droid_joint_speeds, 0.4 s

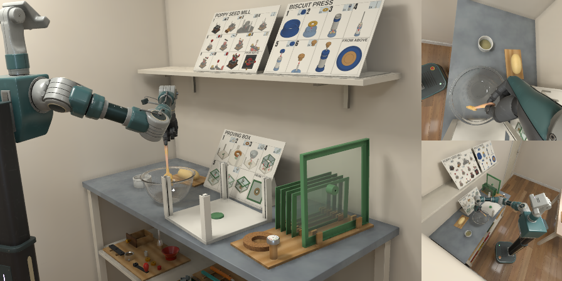R joints 52 46 -38 82 62 -104 -7, 531 -306 265, -52 -23 -82, 72 40 -57, 0, tips 15 37 124, 17 52 124, 7 45 63, -10 43 56, -22 41 51. Torso joints 908. Base. Camera -1130 -1194 710, 90 37 -23, 36 -93 -5

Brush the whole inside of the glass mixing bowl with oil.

[-0.70, 0.36, 0.48, 0.46, 0.25, 0.76, -0.25, 1.00, 0.000, 0.000, 0.000, 0.000, 0.000, 0.000, 0.000, 0.000, 0.000, 0.000, 0.000, 0.000, 0.000, 0.000, 0.000, -0.006, 0.000, 0.000, 0.000]
